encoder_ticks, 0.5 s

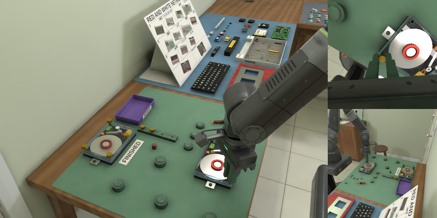R joints -23 28 117 0 35 160, 383 64 44, 0 0 -100, 68 -74 0, 13. Torso joints 409. Base. Camera 320 574 616, 35 -73 -59, -91 -42 -2
1791,2364,3381,2047,2446,3868,13,409,0,0,2048

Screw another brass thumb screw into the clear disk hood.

1791,2363,3381,2047,2448,3947,28,409,0,0,2048
